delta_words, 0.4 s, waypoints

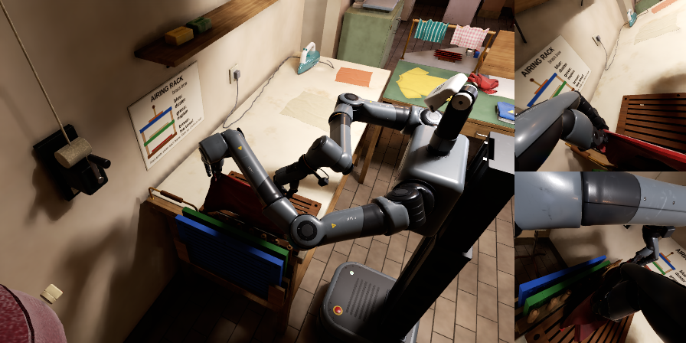R 94 800 721, 0 100 1, -100 0 8, 0, tips 16 39 124, 24 52 125, 6 50 126, -13 47 121. L -138 801 838, 1 100 -1, 28 -1 -96, 0, tips 16 -38 124, 24 -50 125, 6 -49 125, -13 -48 121. Base. Camera 1885, 0 69 73, 100 0 0

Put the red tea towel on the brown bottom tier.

R right 48 down 120 away 85 cw 24t505531485i499479490m500489494r499501500 L right 44 down 120 away 89 cw 17t505468485i498518491m500511494r500499500
